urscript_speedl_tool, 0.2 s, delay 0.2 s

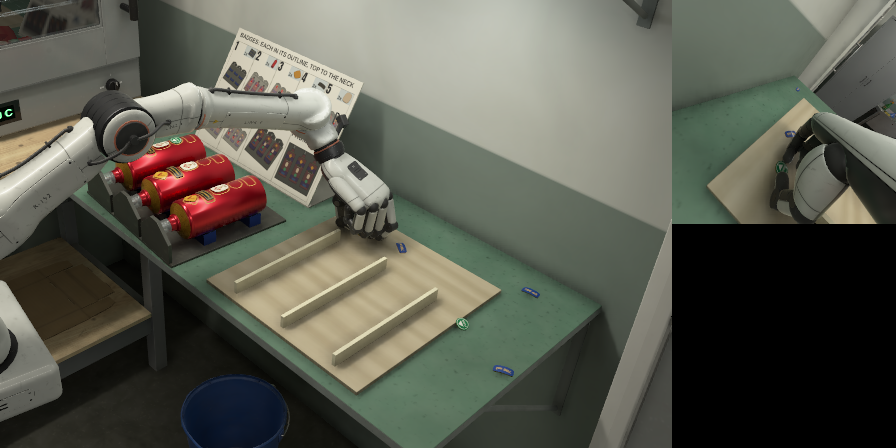R 124 943 1397, 2 100 0, 85 -2 -53, 6, tips 24 46 154, 25 86 156, 9 61 96, -14 57 87, -30 57 78. Base. Camera 949, 4 55 84, 100 -7 0

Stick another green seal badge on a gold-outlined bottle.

speedl(in_tool([0.001, 0.000, -0.025, 0.00, 0.00, 0.00]), a=5)
rq_move(255)
set_thumb([0.000, -0.005, 0.000])
set_index([-0.001, 0.005, 0.000])
set_middle([0.000, 0.006, -0.009])
set_ring([-0.005, 0.004, -0.012])
set_little([-0.003, 0.004, -0.009])
set_base([0.000, 0.000, 0.00])
